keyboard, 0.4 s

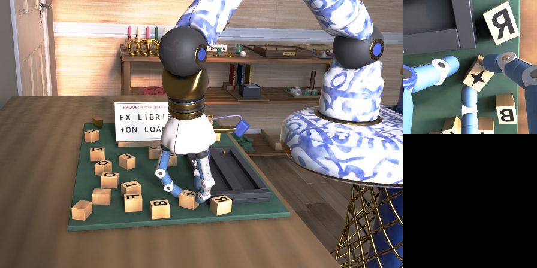R -2 337 701, 9 98 15, -45 17 -88, 31, tips 0 -21 147, 21 12 147, -22 12 147. Base. Camera 377, 1 32 95, 100 -5 0

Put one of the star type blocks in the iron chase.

> s1 x21 thumb 0 6 -3 index -8 -5 -4 middle 9 -5 -4
